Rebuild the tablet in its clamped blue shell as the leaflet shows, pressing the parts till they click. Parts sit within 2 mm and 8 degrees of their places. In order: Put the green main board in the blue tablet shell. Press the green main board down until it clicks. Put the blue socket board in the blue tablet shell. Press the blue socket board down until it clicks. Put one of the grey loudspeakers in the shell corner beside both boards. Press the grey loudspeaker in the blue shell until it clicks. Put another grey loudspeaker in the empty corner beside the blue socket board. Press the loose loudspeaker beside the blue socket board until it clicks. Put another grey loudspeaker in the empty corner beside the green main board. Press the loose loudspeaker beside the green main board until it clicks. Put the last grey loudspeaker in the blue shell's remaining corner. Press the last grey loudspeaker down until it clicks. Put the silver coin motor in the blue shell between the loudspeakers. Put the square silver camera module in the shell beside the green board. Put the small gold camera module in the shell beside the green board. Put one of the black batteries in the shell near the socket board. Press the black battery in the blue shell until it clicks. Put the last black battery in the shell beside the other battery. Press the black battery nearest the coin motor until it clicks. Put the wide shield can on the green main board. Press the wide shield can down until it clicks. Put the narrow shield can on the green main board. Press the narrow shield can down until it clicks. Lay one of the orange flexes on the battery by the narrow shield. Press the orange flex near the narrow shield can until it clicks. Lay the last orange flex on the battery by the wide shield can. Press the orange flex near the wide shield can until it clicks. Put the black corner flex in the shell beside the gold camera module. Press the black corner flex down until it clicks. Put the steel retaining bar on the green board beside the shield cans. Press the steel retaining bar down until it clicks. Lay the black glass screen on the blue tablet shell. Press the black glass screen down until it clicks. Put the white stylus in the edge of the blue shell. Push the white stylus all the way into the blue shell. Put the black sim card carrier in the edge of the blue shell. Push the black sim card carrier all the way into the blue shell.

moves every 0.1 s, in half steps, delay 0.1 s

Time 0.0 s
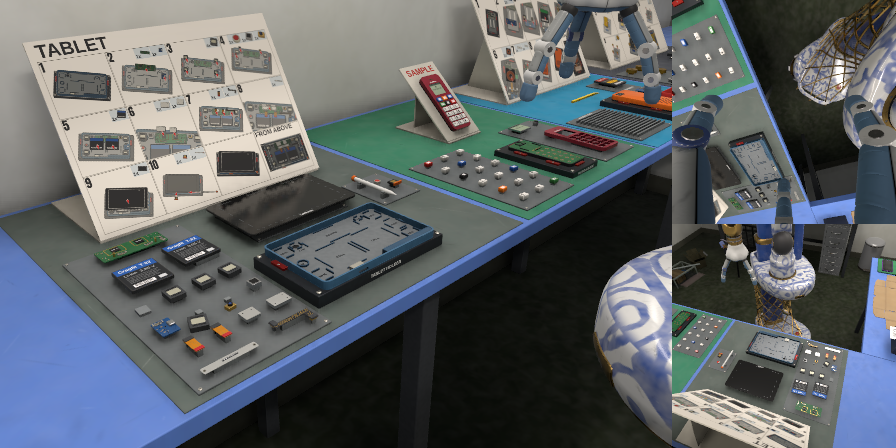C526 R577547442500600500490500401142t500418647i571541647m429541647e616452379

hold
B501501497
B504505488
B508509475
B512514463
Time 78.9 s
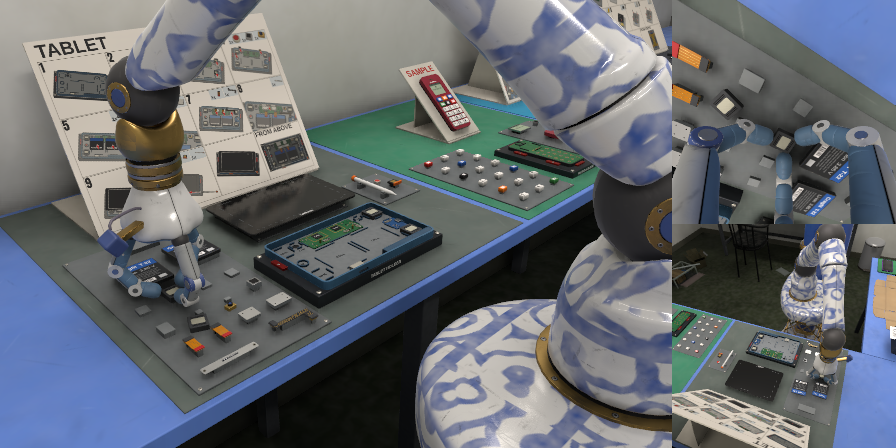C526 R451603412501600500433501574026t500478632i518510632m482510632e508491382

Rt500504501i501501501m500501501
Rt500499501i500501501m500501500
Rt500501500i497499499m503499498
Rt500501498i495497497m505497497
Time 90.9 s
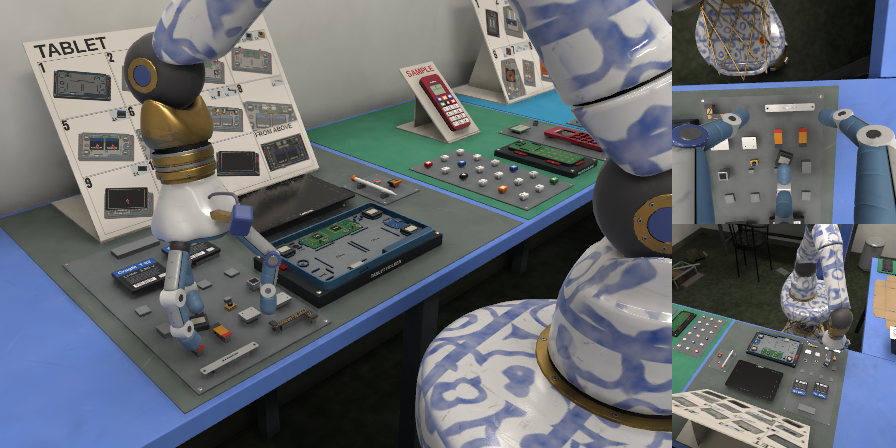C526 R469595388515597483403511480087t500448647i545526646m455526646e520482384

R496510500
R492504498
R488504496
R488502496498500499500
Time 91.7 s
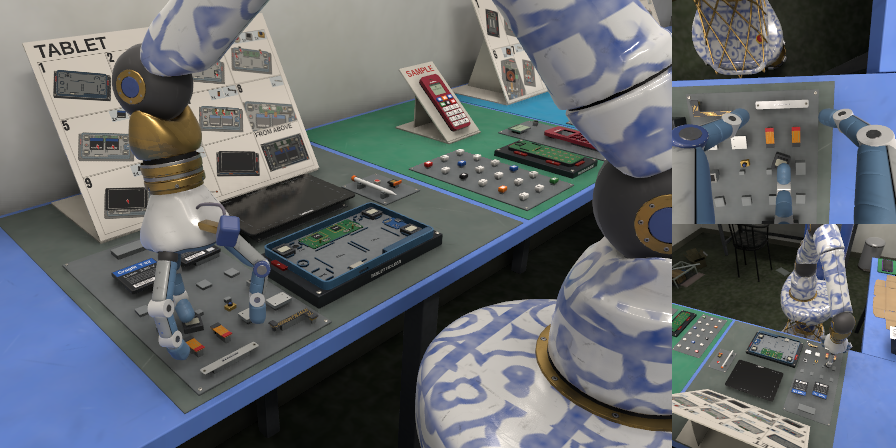C526 R466596387515597483403511480088t500448647i545526646m455526647e519483384

R500486500m500499500
hold
hold
hold
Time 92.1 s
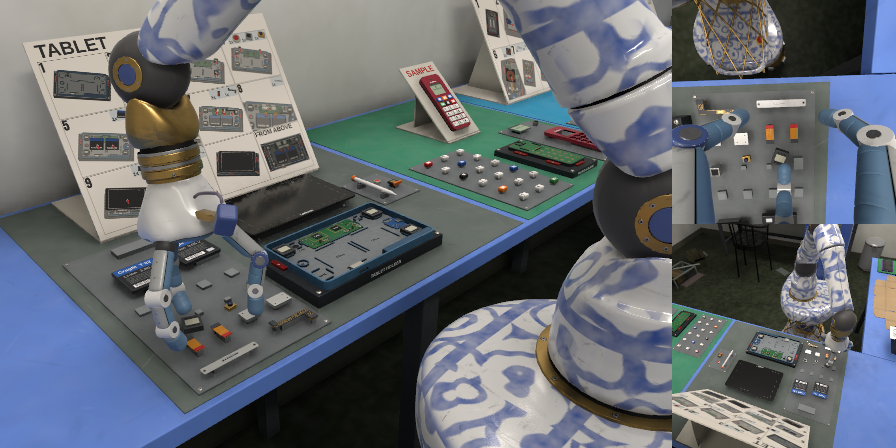C526 R466594387515597483403511480088t500448647i545526646m454526647e519482384

R500492500
R500486500
R499478502502500501500
R497476505504500502500t500503500i498498500m502499500
R492486511506500505500t500508499i493496499m507496499
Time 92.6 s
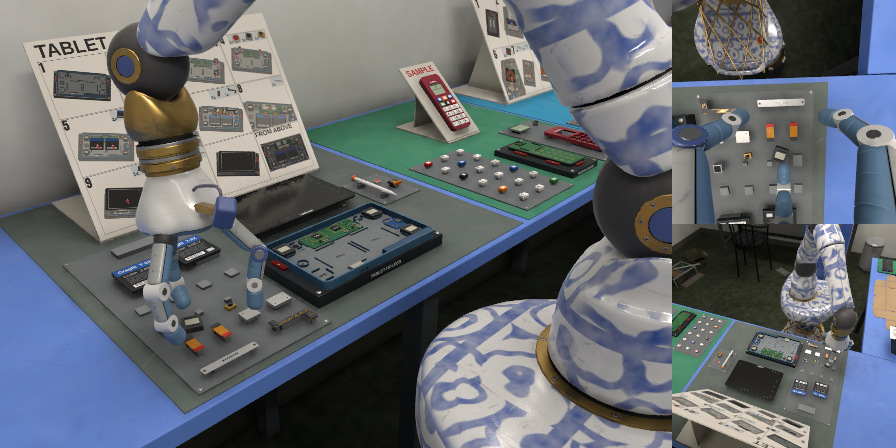C526 R466590388514598484403511480088t500448647i545526646m454526647e521481383

R484502517509500509500t500512495i490494495m510495496
R479516523514500512500t500512492i489494492m510494493
R474524527518500514500t500511489i489494488m511494489
R477522526516500513500t500512490i489494490m511494489
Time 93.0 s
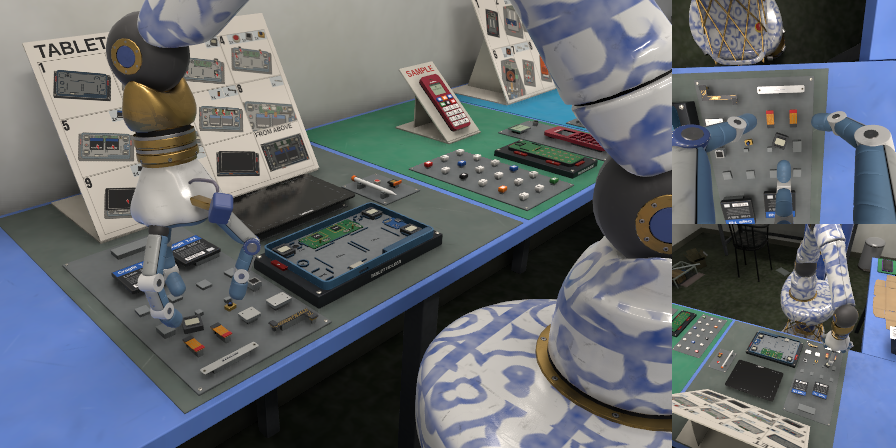C526 R462591392508599491402506481062t500461641i534519641m465520642e521481382

R482518522512500511500t500510494i491495494m510494493
R488512514509500509500i497498497m503498496
R493508510506500505500i497498499m502499498
Rt500500501m502499499
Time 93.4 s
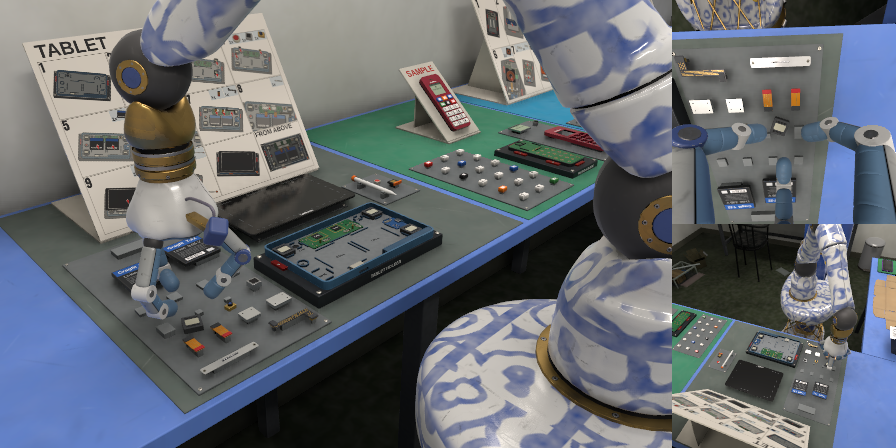C526 R458595396501600499402501481040t500473633i524514633m475514633e520481381

Rt500498503i490494496m511494496
R500500500t500493503i499499500m501499500
Rt500502499m500500501
R500502500t500503497
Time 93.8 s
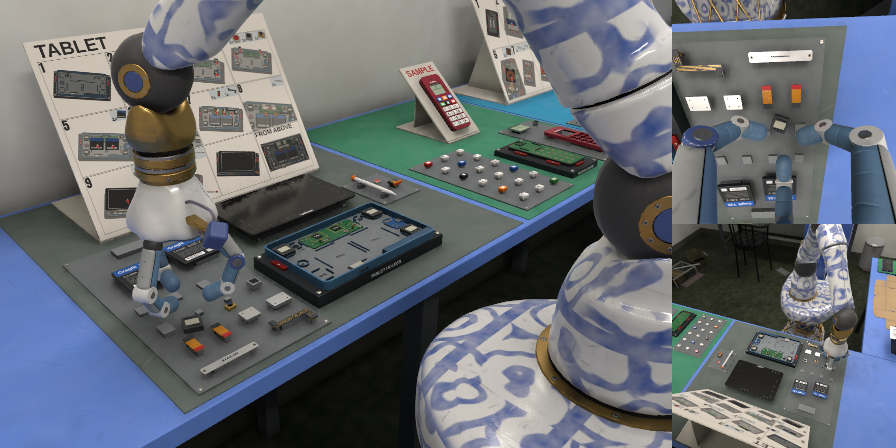C526 R458595397500600500402500481035t500469636i519511631m480511631e519481381

R503514499502500501500
R504526500
R504532502
R504532502
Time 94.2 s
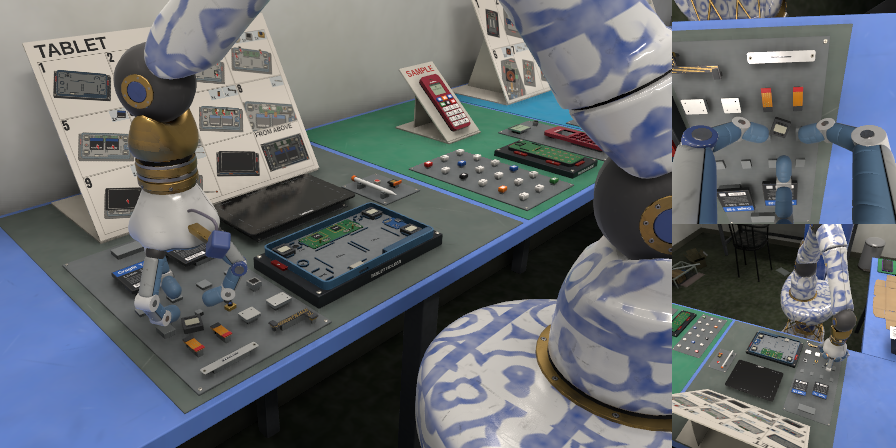C526 R459599397500600501402500481036t500473633i522513632m477513633e518483381

R503528499
R501520498
R500510500
hold
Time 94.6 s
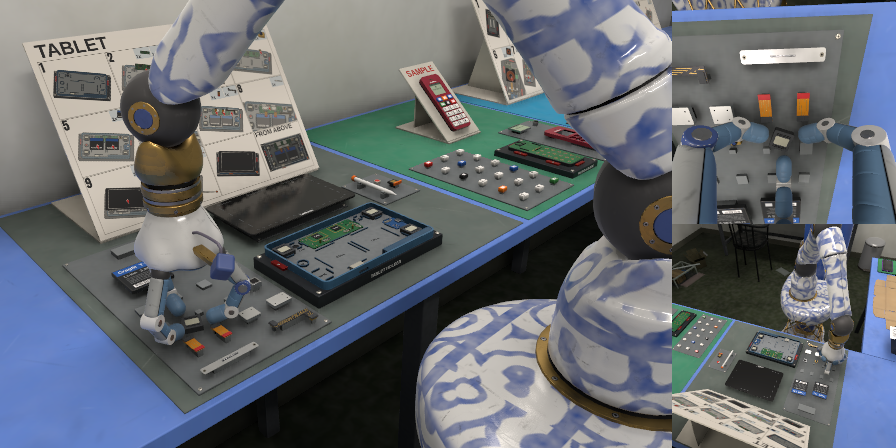C526 R459604397500600501402500481036t500473633i522513632m477513633e516485382

hold
R500500500t500504500i498499501m503499500
Rt500506500i493496501m505498500
Ri491495500m505497500
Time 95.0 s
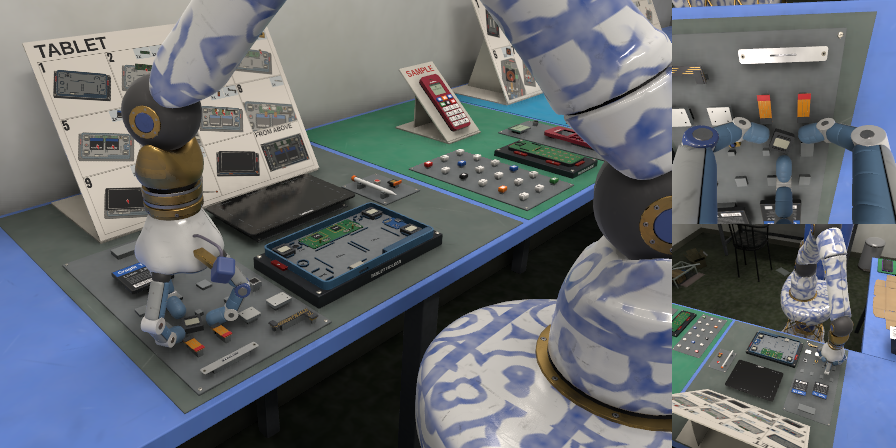C526 R459604397500600501402500481032t500476633i521512633m479512633e516485382

Rt500504500i495497500m504497500
Rt500503500m504497500
Rt500500499i498499498m503499498
Rt500501497i494497496m505498496
Rt500500498i496498497m503499497
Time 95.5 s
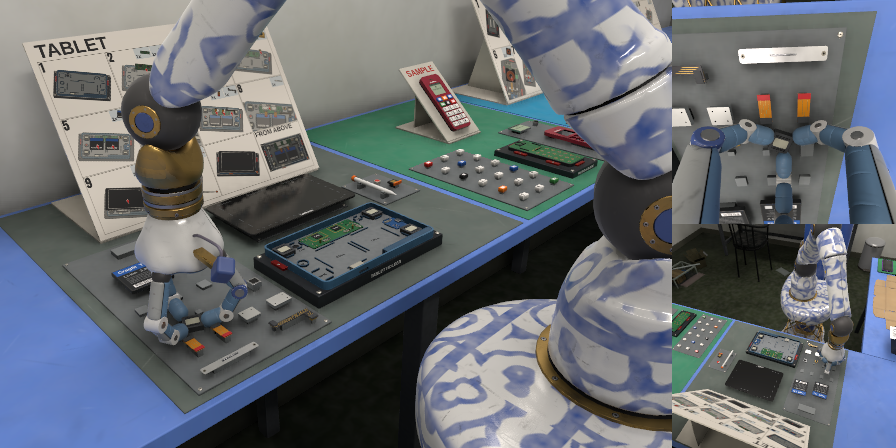C526 R459604397500600501402500481024t500479633i517509633m482510633e516485382

Rm502499499
Rm501499500
Ri498498499
hold
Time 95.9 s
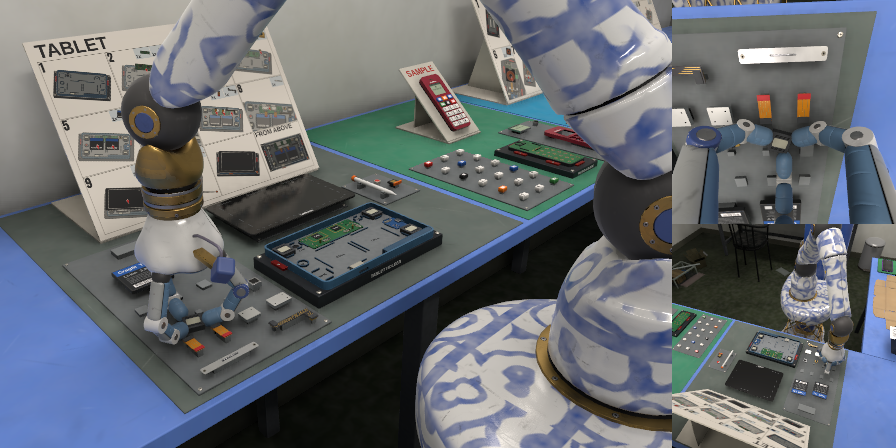C526 R459604397500600501402500481024t500478632i516509632m483510632e516485382

hold
hold
R500490500
R500480500
R502464501
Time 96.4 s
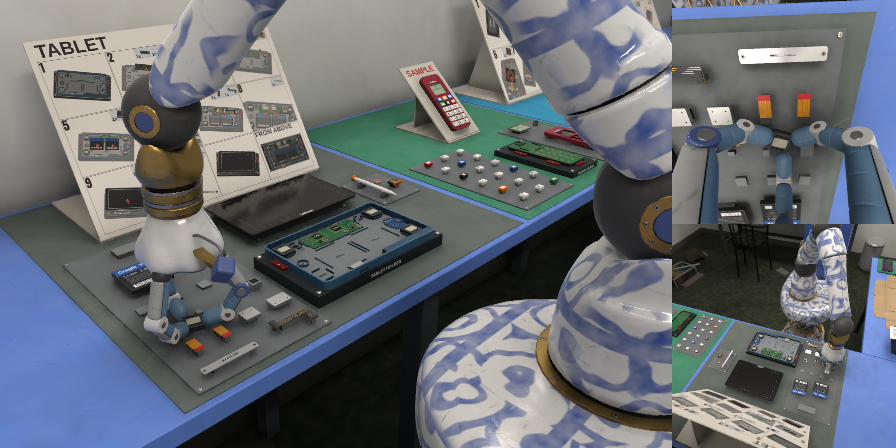C526 R459604397500600501402500481024t500478632i516509632m483510632e516484382

R504452502
R516452508499496502500
R534464518495490504500
R559480533492484507500
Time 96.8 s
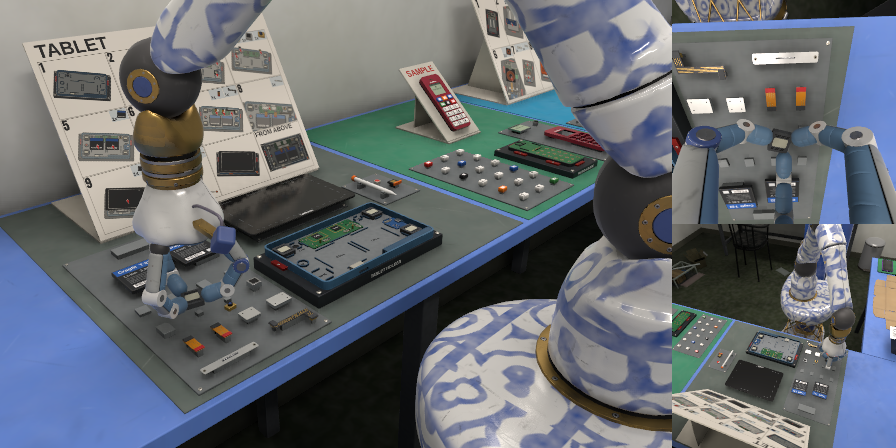C526 R461594398499600500402499479024t500478632i516509632m483510632e524479382

R581494547489478508500
R597500556488474510500t500504499i497496499m503498498
R603500558487472511500m503497498
R595500552489474512500i497496498
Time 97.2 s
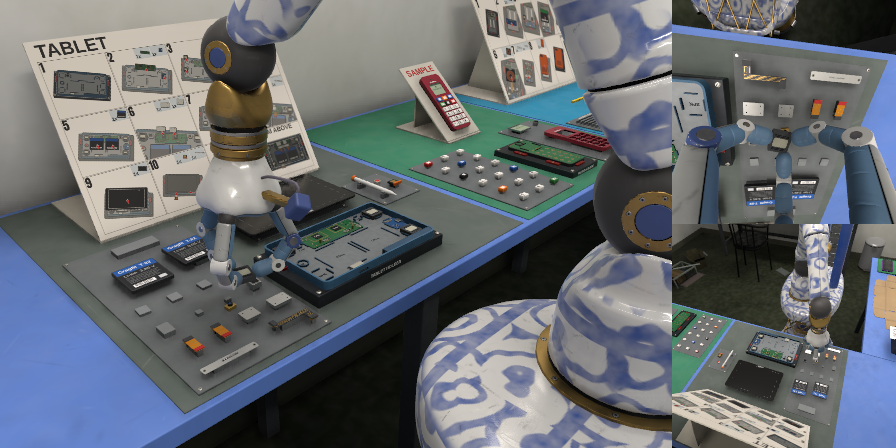C526 R478593407493599492407490464023t500478632i516508633m483509632e538474388

R582500545491478509500i496496497
R563502535492484507500
R545504526495488506500t500504498
R526510516498492504500
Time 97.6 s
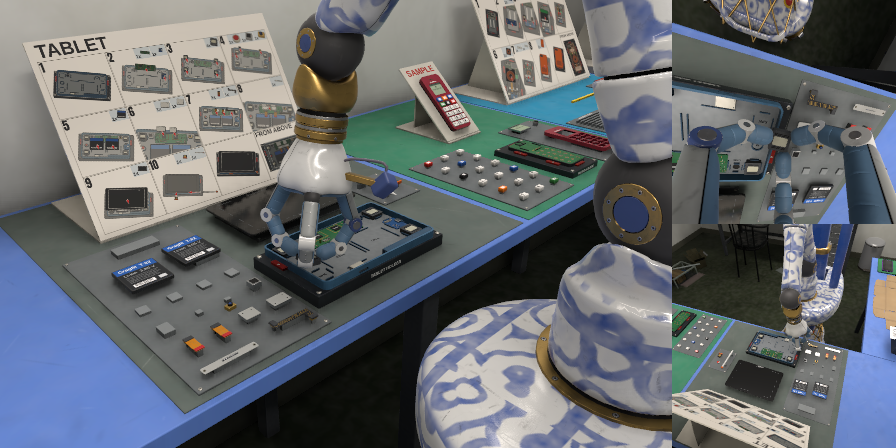C526 R494593415487598483414480452023t500478633i516508633m483509632e547472392

R511514506
R502510501
R500504500
hold
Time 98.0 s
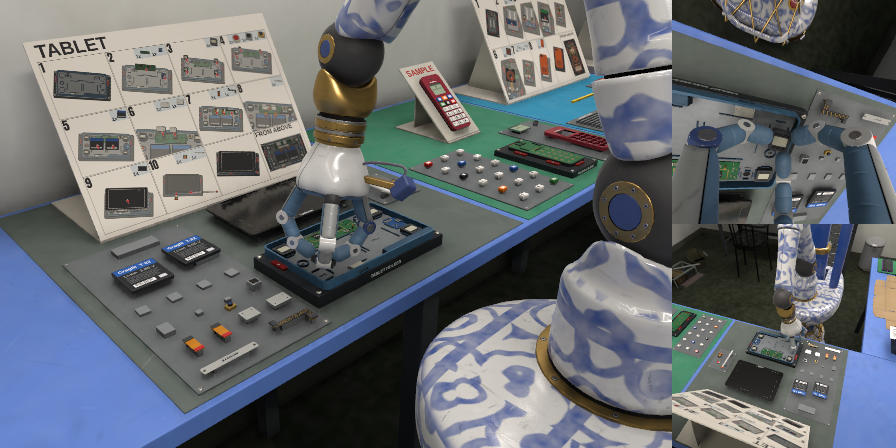C526 R496595416486598483416479450023t500478633i516508633m483509632e547473393

hold
R497510501499498497500
R496518500498498495500
R496520500
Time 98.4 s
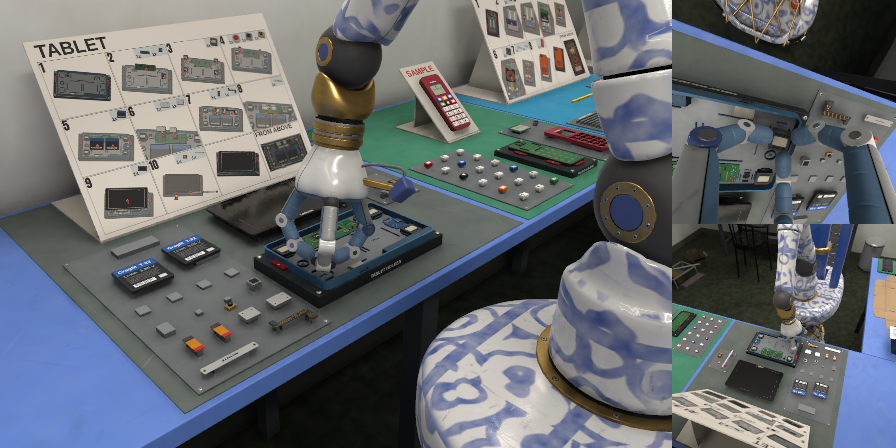C526 R496597416488598482416481450023t500478633i516508633m483509632e545474395

R498514499t500503498i497497497m502499499
R498508499t500501499i499499499m501500500
Rt500499500i501500500m499500500
Rt500498500i501501500m498501500
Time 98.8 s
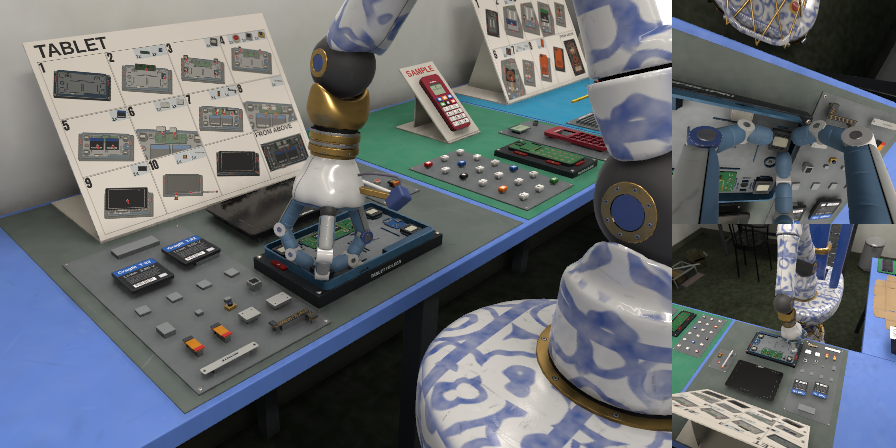C526 R496599416489598482416481450023t500478632i516508633m483509632e544475396

R500502500t500497500i502501500m497501500
Rt500497500i503502500m497502500
Rt500494501i506504501m496503500
Rt500494501i508506501
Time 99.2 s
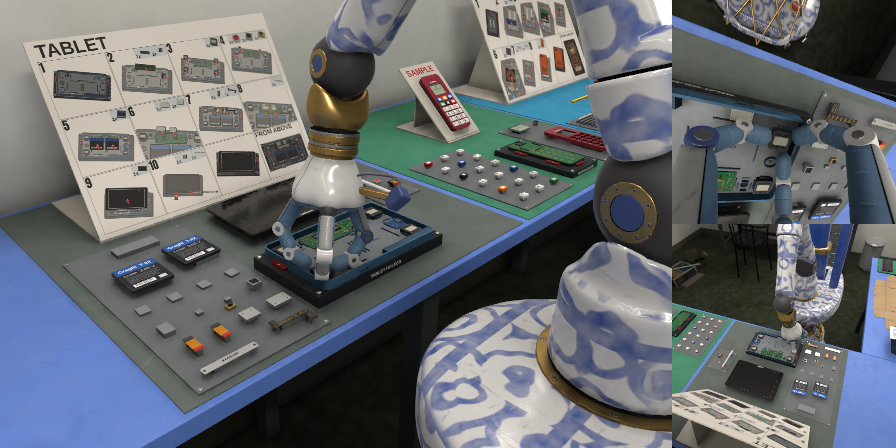C526 R496599416489598482416481449029t500476632i518509632m480511632e544475396

Ri507506501m497502501
Rt500496501i506505501
Rt500494501i502502500
Rt500499501i499500500
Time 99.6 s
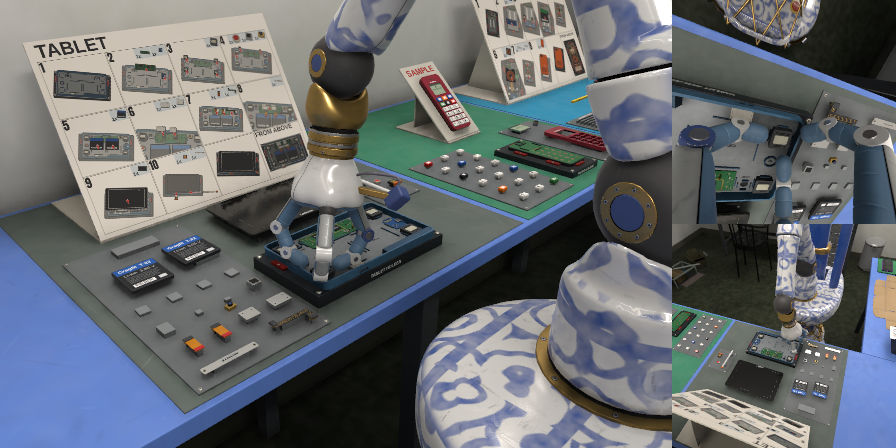C526 R495599416489598482416482449039t500472632i525514633m478512632e544475396

Rt500502501m501500500
Rt500505500i496497498m504499498
Rt500502501i499499500m500501500
hold
hold
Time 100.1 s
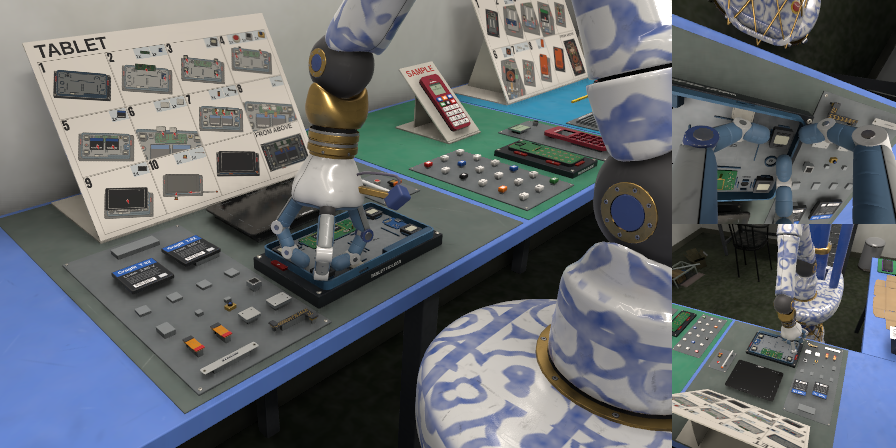C526 R496599417489598482416482449035t500475632i523513632m478513632e544475396

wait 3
R501502498t500499500m499500500
R501498498t500499501m499501501
R501492498t500498501
R501482498
R498474499t500497500i502501500m498501500
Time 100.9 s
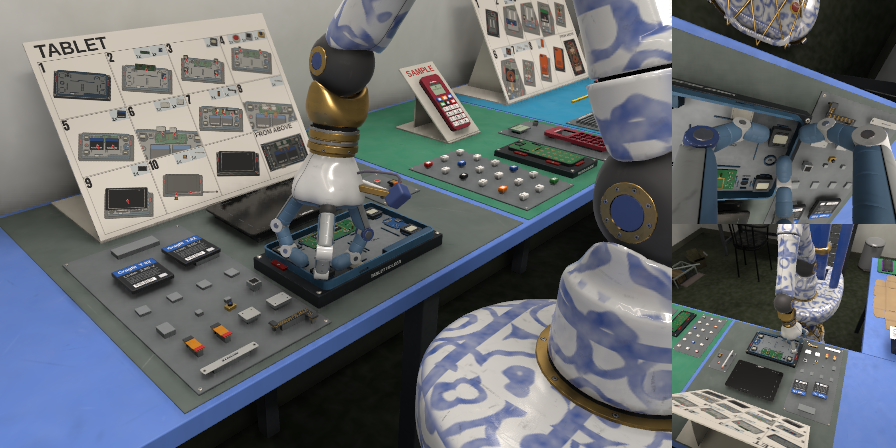C526 R496597416489598482416481449037t500473633i523513632m477513633e545474395

R493474496501500503500t500493501i507504503m493504502
R487476491504500505500t500491506i512507510m488506509
R481478485505500507500t500487511i512507511m488507511
R476482485505502507500
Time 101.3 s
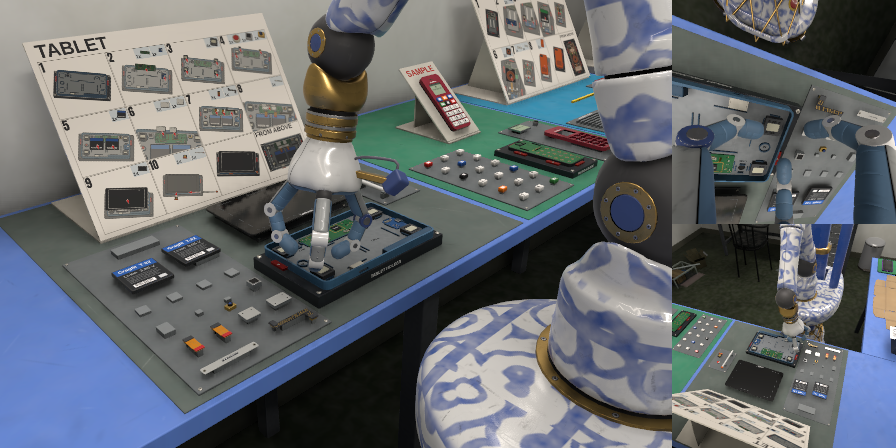C526 R493592415486598485416480449059t500464639i533519641m467519640e547472390

R480486487505502507500
R483488489503500506500t500497502
R487490491503500506500t500499500
R491494495t500500499
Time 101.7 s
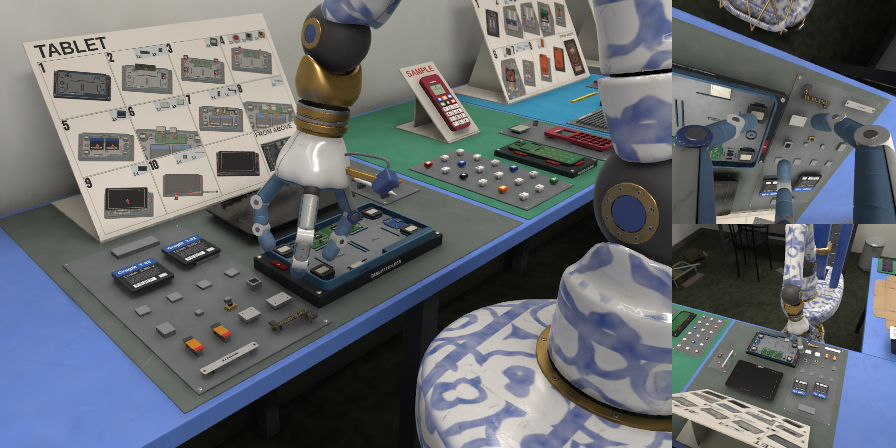C526 R489590413482598488417478449069t500458645i537521644m464521644e548471388

R496498498
hold
hold
R500508500
R500516500
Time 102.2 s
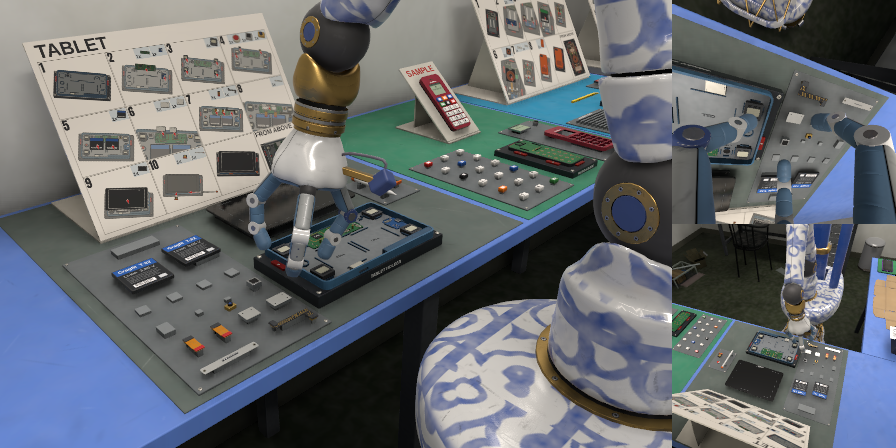C526 R489590412481597488417478449068t500458644i537521644m464521644e548471387

R500520500
R501518498
R501516498
R500516500
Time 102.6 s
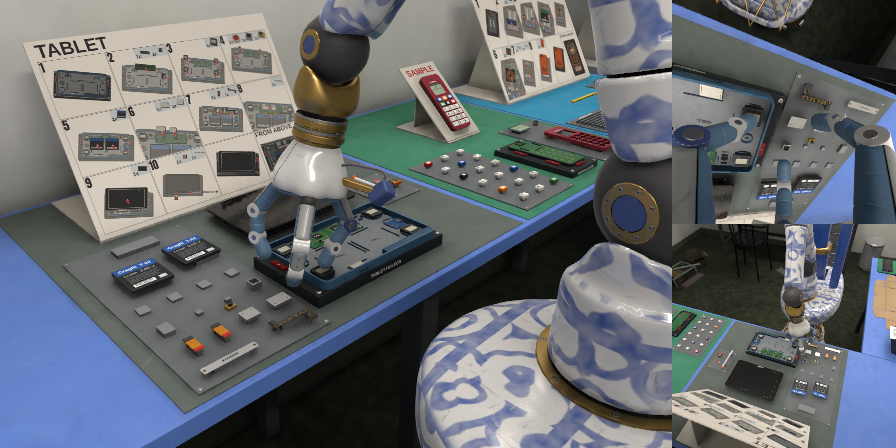C526 R489593412481597488417478449068t500458644i537521644m464521644e546472389

R500518500
R498520499
Rt500496502
Rt500495503
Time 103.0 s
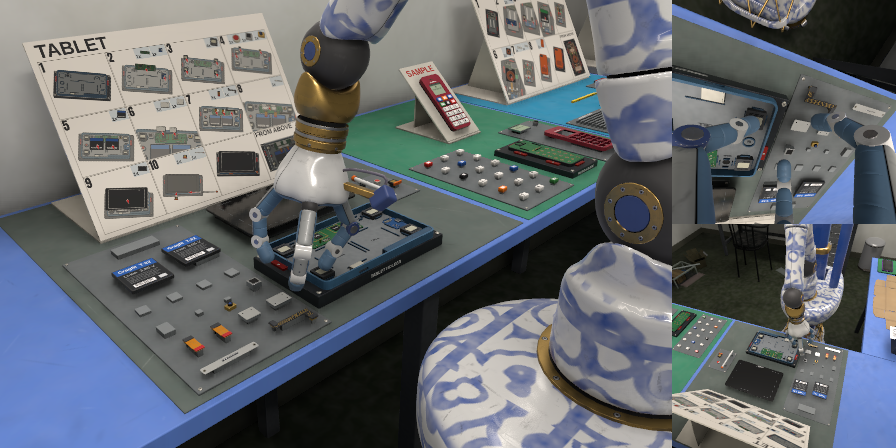C526 R489594413482598489417479449065t500462641i537521644m464521644e545472390

Rt500493504
hold
Rt500492505
R495506497t500491505
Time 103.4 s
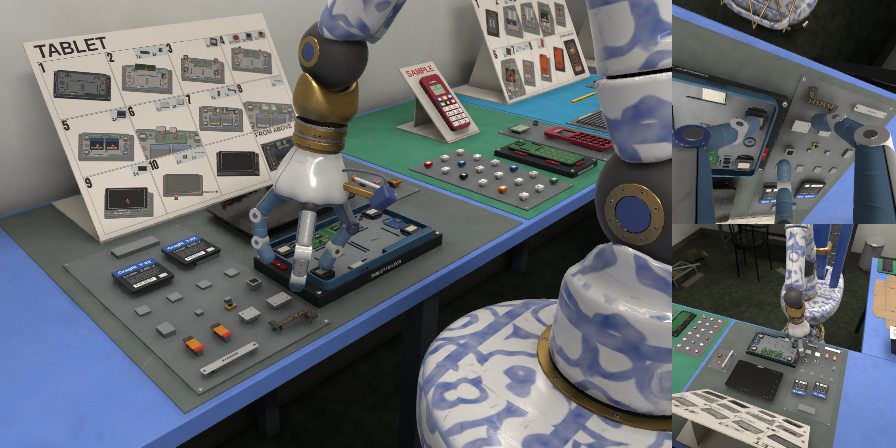C526 R489594413483598490416480449066t500462642i537521644m464521644e545472389

R496494498t500490504
R500480504t500490503
R505472516498500504500t500497499i497498497m503498497
R513478541502498501500t500509492i492496490m507496490
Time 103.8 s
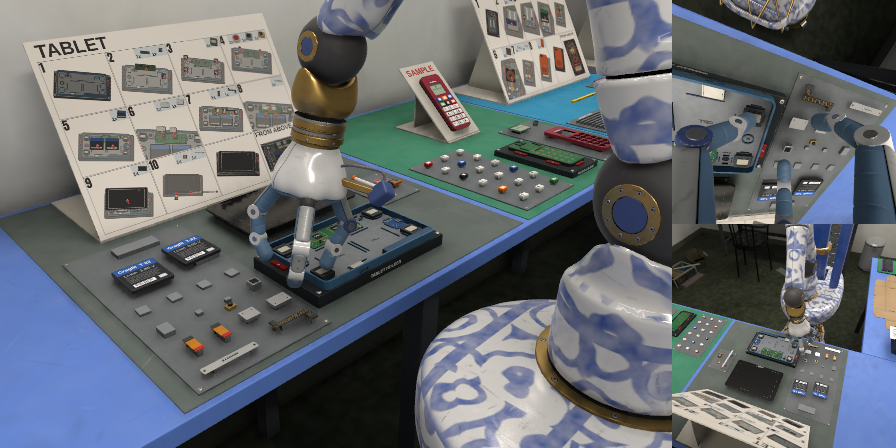C526 R489591413482598489417479449072t500453646i537521644m464521644e547471388

R520494565504496497500t500512490i489494489m510494489
R529504592503494495500t500513489i490494492m509494492
R534506608505494496500t500511493i491495497m509494497
R538508617505492494500i491495499m509495499
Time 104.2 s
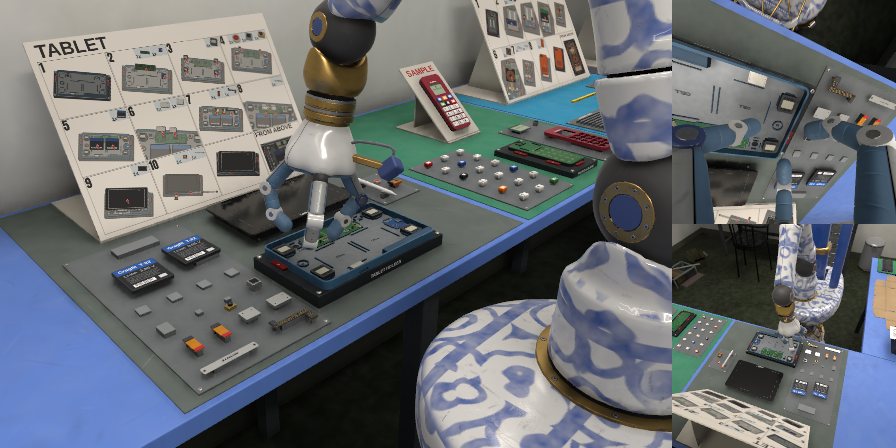C526 R494590428484598490418481446045t500467635i525515633m474515634e548474395

R540508618506492492500i495497499m505497499
R537508619508492493500t500503499i495497499m505497499
R539508620508494493500t500505499i497498500m504498499
R539510620508494493500t500507500e492538554
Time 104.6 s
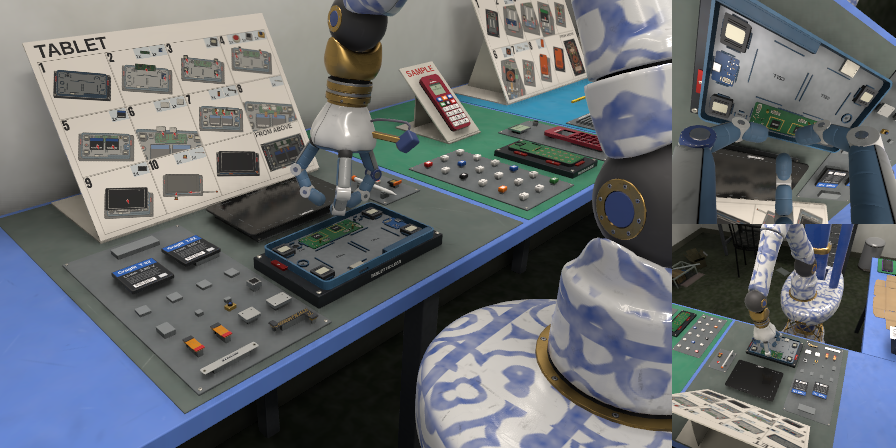C526 R502592453489599493421487440030t500474633i518511632m481511633e547480407

R539510620508494493500t500505500m502499500e491542556
R538508617508492493500t500504500e494546558
R539508615506492492500t500501499i496498498m503498499e497550557
R535508606505494494500t500506496i490494494m510494494
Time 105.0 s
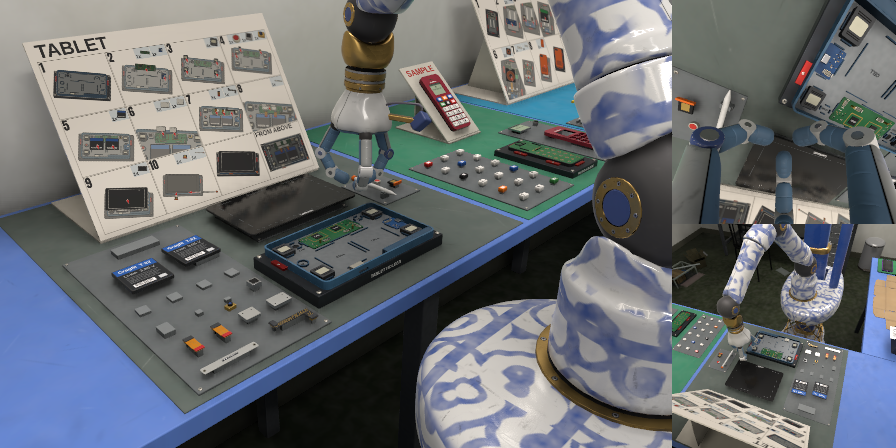C526 R511594477495600496423494436022t500480633i516509633m484509632e546490420

R530506597507496495500t500501499i498499499m502499499
R524504578506496497500t500501501i503501502m498502502
R519504562505496496500
R513504541i504502502m496502502
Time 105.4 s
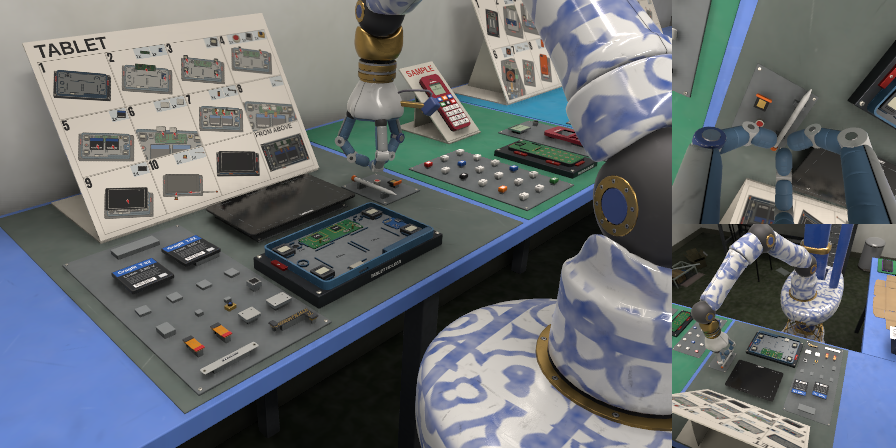C526 R517595496499600498426498433017t500482632i514508631m487508631e546500429

R507502526503498499500
hold
R501500503
hold
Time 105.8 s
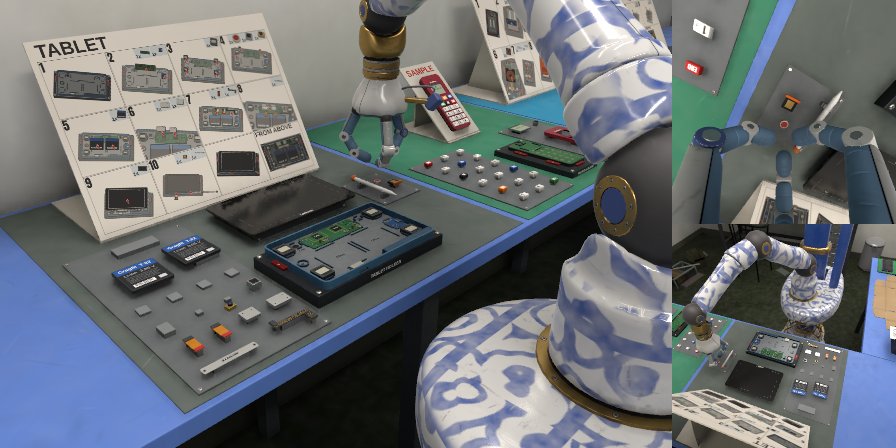C526 R519595501500600499427499432021t500482633i516509633m484509633e546502430

hold
R500508500
R500518500501500498500
R501528498
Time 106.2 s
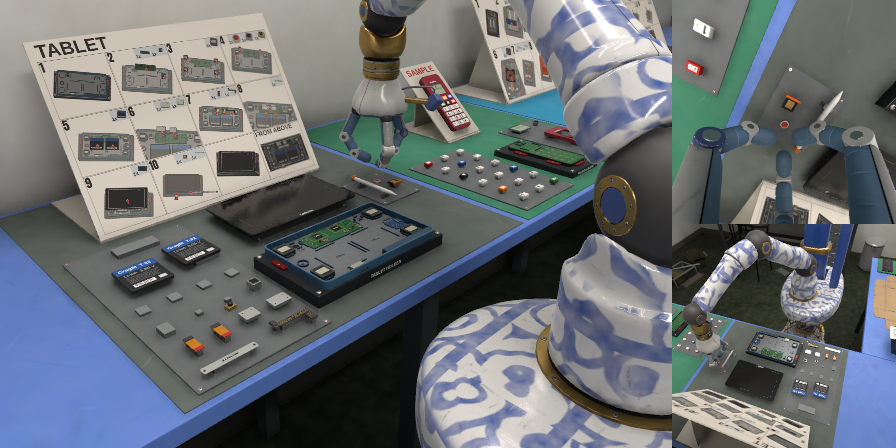C526 R519597501500600500427500432021t500482633i516509633m484509633e546503431

R501530498
R503526499
R503522499
R501518498
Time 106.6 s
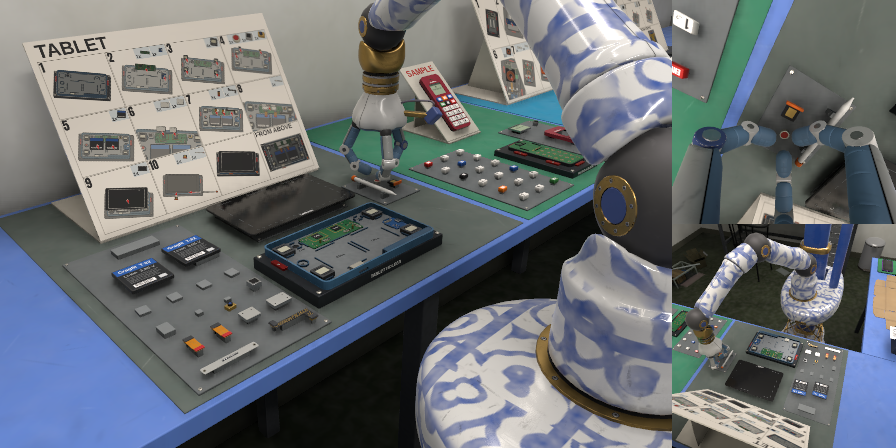C526 R519602500500600500427500432021t500482633i516509633m484509633e546505432

R500514500
hold
R500502500
Rt500503500i497499500m502499500
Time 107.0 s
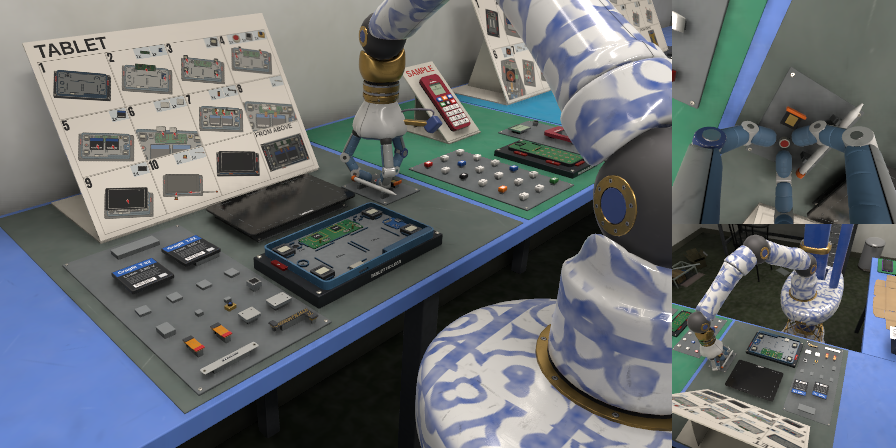C526 R519605500500600500427500432021t500482633i516509633m484509633e546506432

Rt500506500i495498500m504498500
Rm504498500
Rt500505500i496497500m504498500
Rt500504500i496497500m504498500
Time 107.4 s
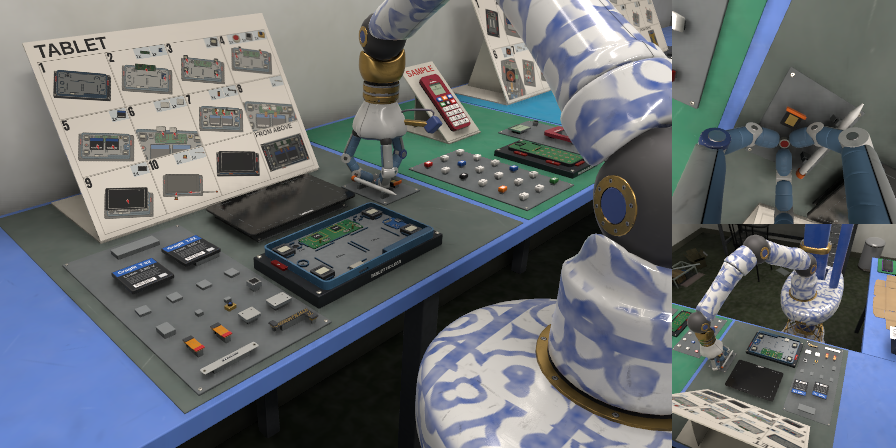C526 R519605500500600500427500432012t500487633i512507633m487507633e546506432

Rt500504500i496497500m504498500
Rt500499500i498499500m502499500
Rt500501498i497499497m503498497
Rt500503497i495498496m505497496
